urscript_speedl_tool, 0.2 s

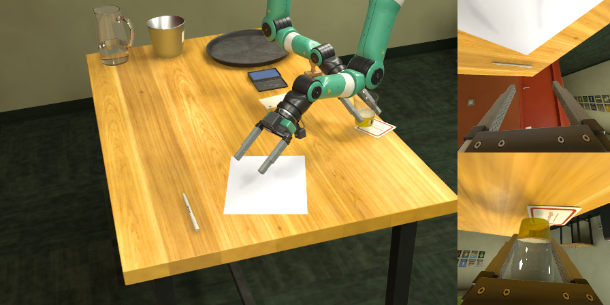R 368 937 1686, 49 55 -68, 81 0 59, 65. L 4 866 1344, -64 54 -55, 65 0 -76, 80. Base. Camera 994, -3 53 85, 100 6 0

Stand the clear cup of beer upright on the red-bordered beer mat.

speedl(in_tool([0.016, 0.077, 0.060, -0.14, -0.02, -0.09]), a=5) # right
rq_move(54) # right
speedl(in_tool([0.000, 0.000, 0.000, 0.00, 0.00, 0.00]), a=5) # left
rq_move(0) # left
set_base([0.000, 0.000, 0.00])
